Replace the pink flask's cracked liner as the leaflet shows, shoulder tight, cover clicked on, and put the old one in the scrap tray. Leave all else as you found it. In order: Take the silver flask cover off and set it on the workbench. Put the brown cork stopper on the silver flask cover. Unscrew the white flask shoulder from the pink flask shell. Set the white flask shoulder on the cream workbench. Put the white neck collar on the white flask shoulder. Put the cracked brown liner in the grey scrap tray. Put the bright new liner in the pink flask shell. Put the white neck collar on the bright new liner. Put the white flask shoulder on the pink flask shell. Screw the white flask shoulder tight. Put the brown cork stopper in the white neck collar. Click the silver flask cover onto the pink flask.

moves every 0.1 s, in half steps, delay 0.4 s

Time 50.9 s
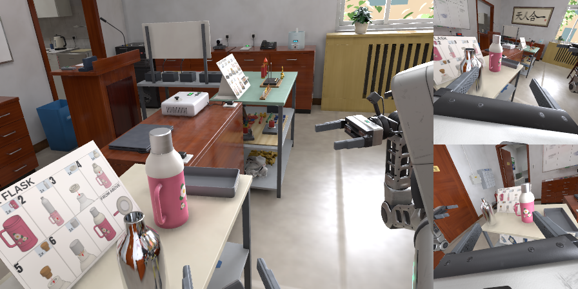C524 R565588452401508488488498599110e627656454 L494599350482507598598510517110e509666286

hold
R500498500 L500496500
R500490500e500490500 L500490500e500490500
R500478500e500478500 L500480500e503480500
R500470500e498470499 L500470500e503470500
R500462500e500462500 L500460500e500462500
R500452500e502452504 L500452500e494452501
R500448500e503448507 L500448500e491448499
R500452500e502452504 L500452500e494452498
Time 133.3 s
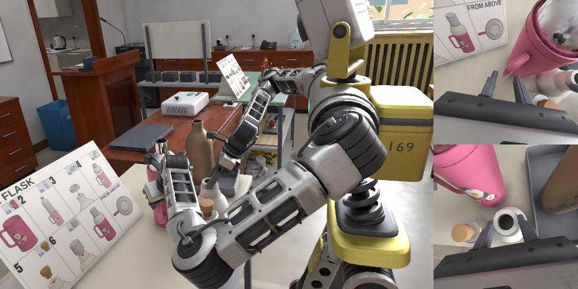C524 R483639487443582505510500600050e545571545 L447636453466579551583499556034e486598355

hold
L500500500
L500500500500500500466
hold
hold
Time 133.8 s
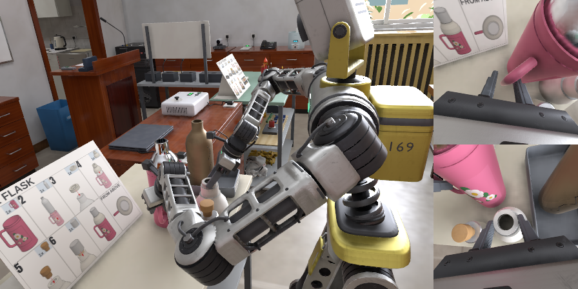C524 R483639487443582505510500600050e545571545 L445640456466579551583499556034e486599359

hold
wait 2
R498474499
R497446498500498500500
R490422493500496500500
R481408486500494500500
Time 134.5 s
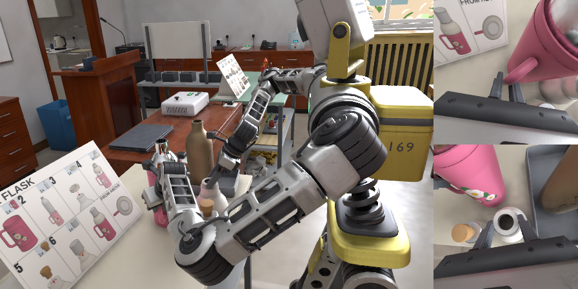C524 R483639487443582505510500600050e545571545 L445641456466579551583500556014e486599359

R476402482500494500500e482448494
R474400481500494500500e479444492 Le498498499
R469402482500494500500
R464406481500496500500
R457412481500496500500
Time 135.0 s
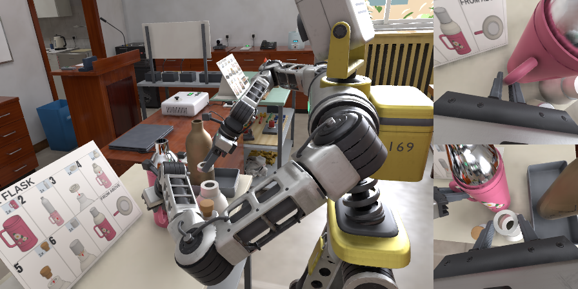C524 R480618485443582503506500600050e544561546 L445641456466579551583499556014e486599359

R451422482500494500500
R455448487
R466474493502498501500
R478490496
R488496499e495490494
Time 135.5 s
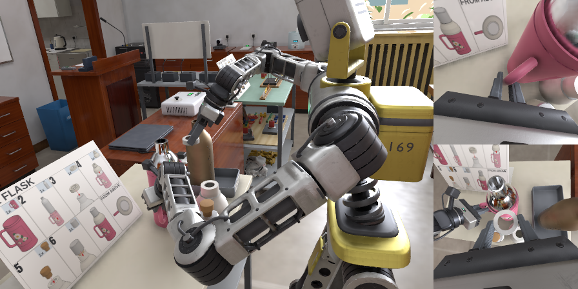C524 R469593479443582500501501600050e537549541 L445641456466579551583499556014e486599359

R494498501
hold
hold
hold
hold
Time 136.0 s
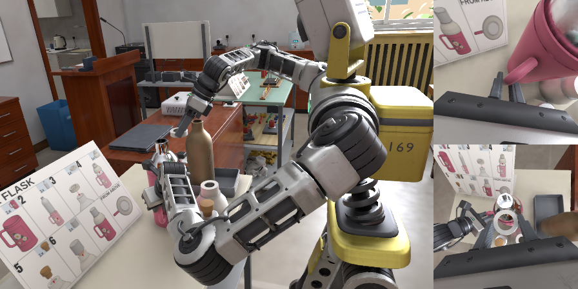C524 R463589478443582500500500600050e534546538 L445641456466579551583499556014e486599359

R490502500500500507500
R477504501499500514500
R469508502499500522500
R463508503498500526500
R463506503500498527500
R465506504501500526500
R473506503500500520500
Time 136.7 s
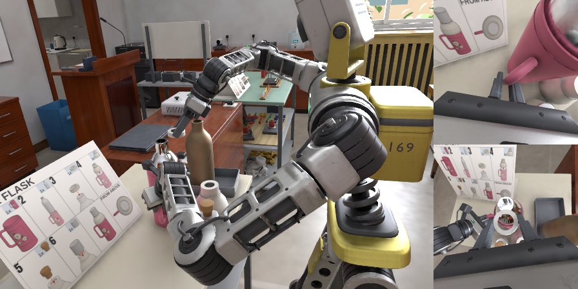C524 R460589478437578500500500600050e533548539 L445641456466579551583499556014e486599359

R482504501499500514500
R492508501
R497516500
R490512500
R484504501501500498500
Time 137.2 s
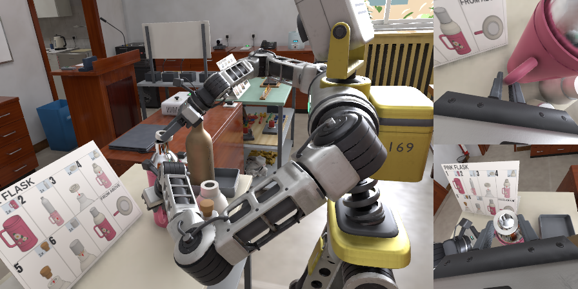C524 R451591479422562499499500600050e533554539 L445641456466579551583499556014e486599359

R487504501499500484500
R493502500500500473500e482470484
R496502499501500468500
R497506500501500471500
R499508502499500477500 L501500498
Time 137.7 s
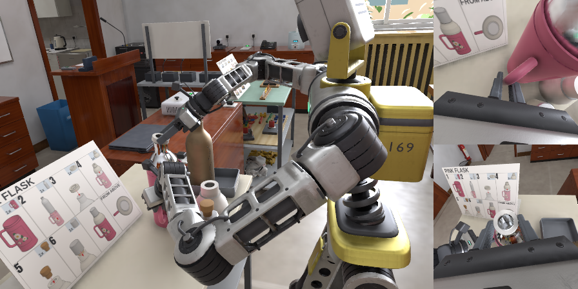C524 R449594479422562499499500600050e531555538 L445640456466579551583499556014e486599359

R500508500500500483500
R503510500500500490500
R506510499
R504508501
hold
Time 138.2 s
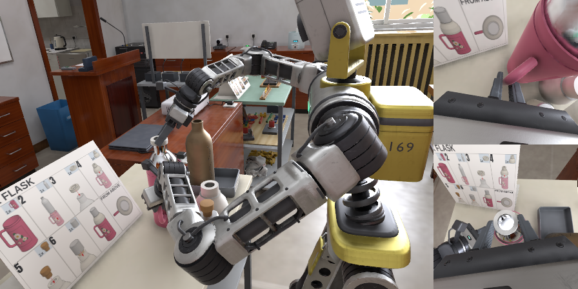C524 R448595479441581499499501600050e527550534 L445640456466579551583499556014e486599359

hold
R500500500
hold
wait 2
R500500500500500500522
hold
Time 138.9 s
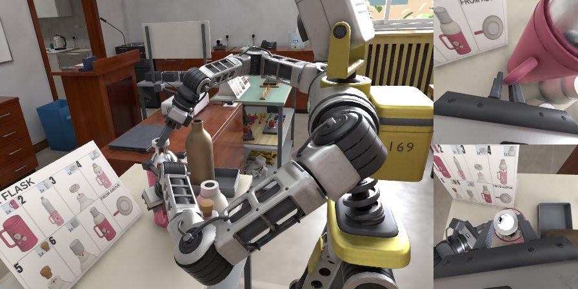C524 R449597479443582499499500600050e527550534 L446641456466579551583499556014e486599358

hold
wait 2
R513484499
R530464500501498498500
R556468504507478490500
R582488510516454482503
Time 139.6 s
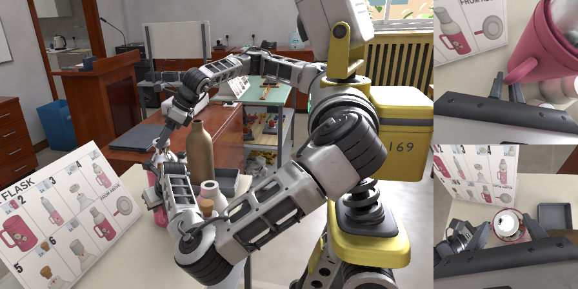C524 R449597479443582499499500600072e527550534 L446641456466579551583499556014e486599358

R590518516519440477500
R586548518519438474505
R574572517519438474500
R561584515519438474500e515522511
R545592513519438474500e496520499
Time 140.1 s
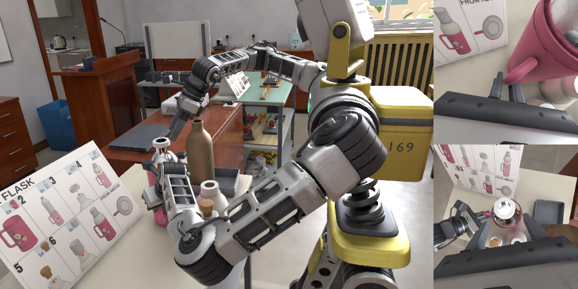C524 R463592481451587494476494597075e536547541 L446641455466579551583499556014e486599358

R533596512519438474500
R527596510519438474500
R520592510518442476503
R510572507515454483500
R504548505510470490500
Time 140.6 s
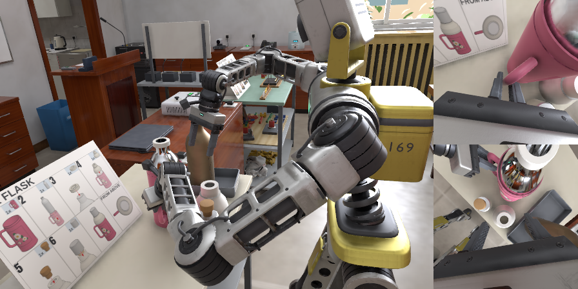C524 R480613485480597490424491565077e539554543 L446641455466579551583499556014e486599358

R503528502505484494500
R502514501502492497500
R500506500501496498500
hold
hold
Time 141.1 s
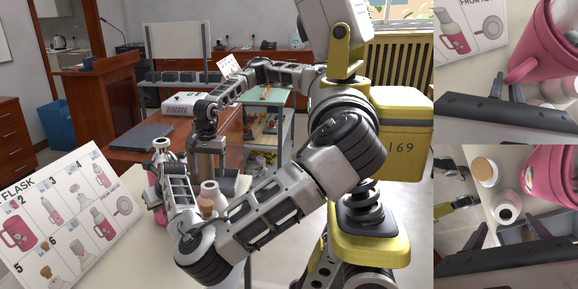C524 R484633487499600499404499527080e531560538 L446641455466579551583499556014e486599358

hold
hold
R500520500
R499542502502500501500
R499550502
R502546501
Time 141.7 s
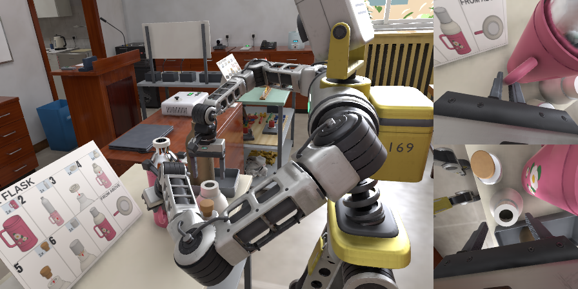C524 R484634487500600500403500524080e531561538 L446641455466579551583499556014e486599358

R502538501
R500526500
R500514497
R500504500
hold
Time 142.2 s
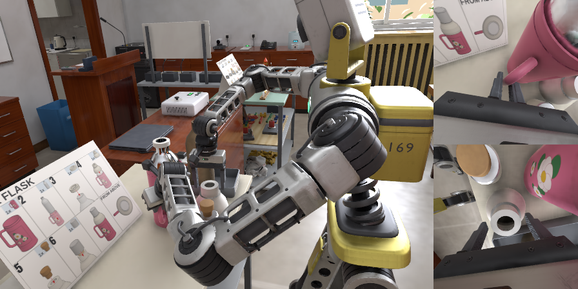C524 R484646488500600501403500524080e530566536 L446641455466579551583499556014e486599358

R500500500500500500460
R500500500500500500460
R500500500500500500460
R500500500500500500490
R500500500500500500490
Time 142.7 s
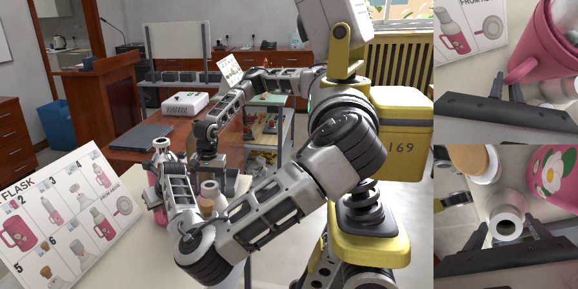C524 R484648487500600500403500524079e529567536 L446641455466579551583499556014e486599358

R500500500500500500490
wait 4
R500474500500496500500e502480504
R500444500500494500500e504468505
R500418500500488500500e510458510 Le500494500
R503404500500482500500e512452511 Le497498498
R504396498500478500500
R504392498500478500500
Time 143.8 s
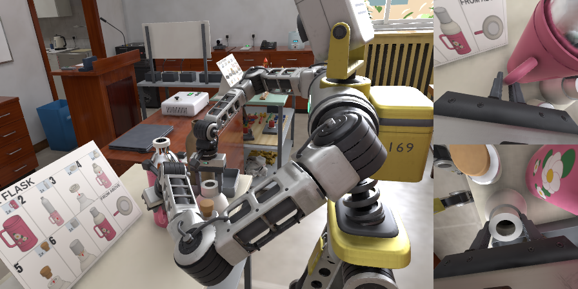C524 R483644487500600501402500522060e530564537 L445641455466579551583499556014e486599358

R504394498501478498500
R502396497501478498500
R499394494500478500500
R496394492500478500500
R490396490500478500500e493452483
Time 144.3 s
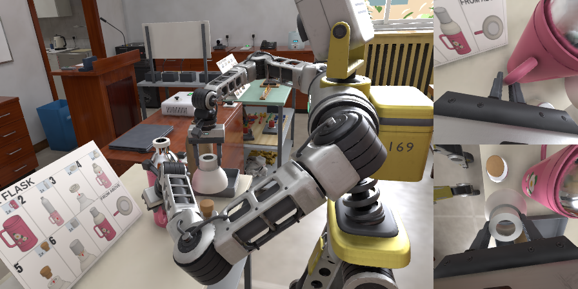C524 R484616487499600500400499504060e533551539 L446641455466579551583499556014e486598358

R480398490500478500500e486452475
R464406489500478500500e473456463
R445418484500478500500
R424438482500478500500
R409460483500478500500
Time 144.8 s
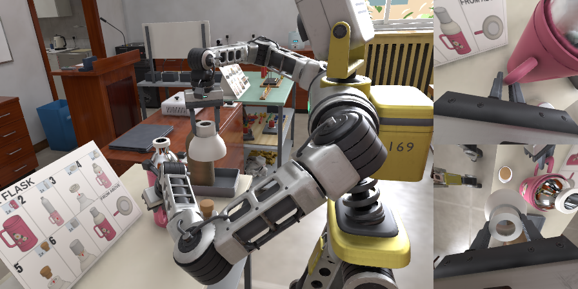C524 R483587485499600500401499483060e532539535 L446641455466579551583499556014e486598358

R403486487502478501500
R407504489500480503500
R428518494500484503500
R452522498502490501500
R476516500502496501500
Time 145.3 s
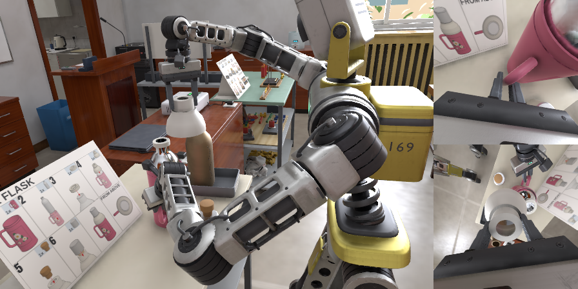C524 R464569480501600500407501462060e519533518 L446641455466579551583499556014e486598358

hold
hold
hold
R499518502
R497538500
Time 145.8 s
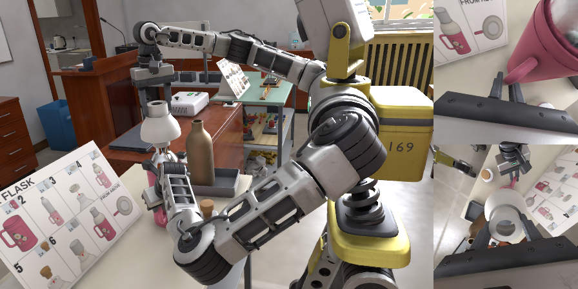C524 R450573479500600500412500452060e512535509 L446641455466579551583499556014e486598358

R500558500
R500570500499498502500
R501572498
R504566495503500502500
R505548494508500503500
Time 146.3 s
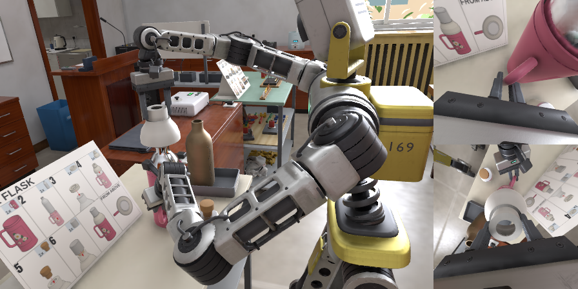C524 R449578479500600500412500452060e512539511 L446641455466579551583499556014e486598358

R504530491508500503500
R503518492
R501512498502500501500
R498508506
R496504509
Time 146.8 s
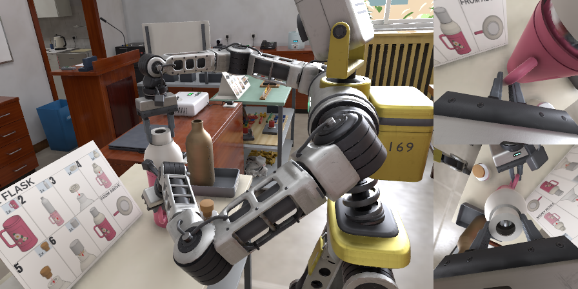C524 R450595478498600504412500452060e512545514 L446641455466579551583499556014e486598358

R496500509498500499500
R496500509496500499500
R496502509494500498500
R495502506497500498500
R499504502498502499500
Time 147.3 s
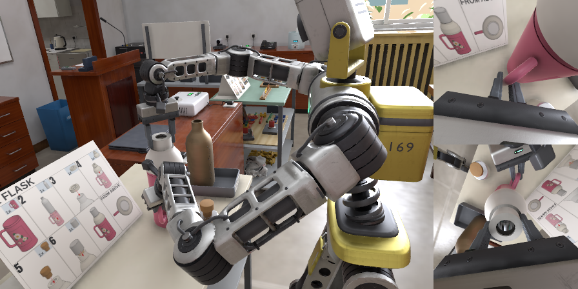C524 R450598478498600504412500452060e512546514 L446640456466579551583499556014e486598359

R501504498
hold
hold
hold
R499504502500548500500e503490500
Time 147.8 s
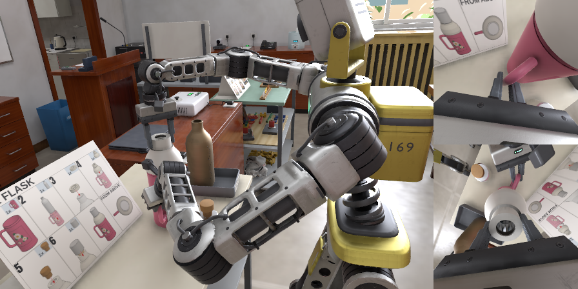C524 R450598479500600500412500452060e512547515 L446640456466579551583499556014e486598358

R499504502500596500500
R499504502500614500500
R499504502500616500500
R499504502500616500500
R499504502500616500500
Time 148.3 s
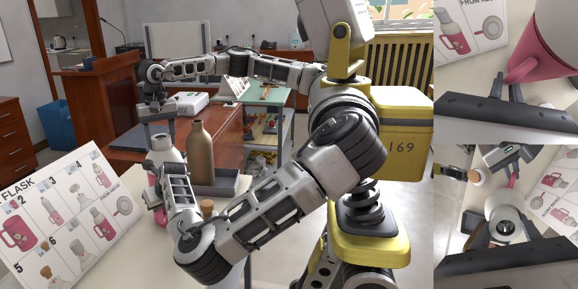C524 R450598479500600500401500486060e512546514 L446640455466579551583499556014e486599358

R499504502500616500500
R499504502500616500500
R499504502500616500500
R499504502500616500500
R499504502500616500500
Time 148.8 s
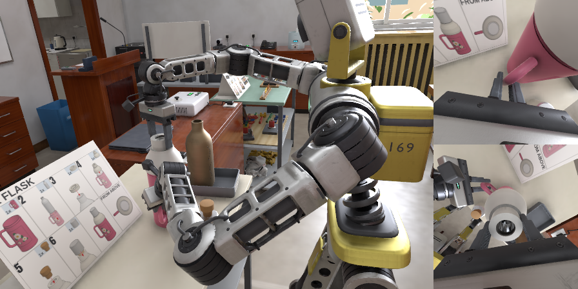C524 R450599479500600500442500581060e512545514 L446640456466579551583499556014e486599358

R499504502500616500500e502484497
R499504502500616500500
R499504502500616500500
R499504502500616500500
R499504502500616500500
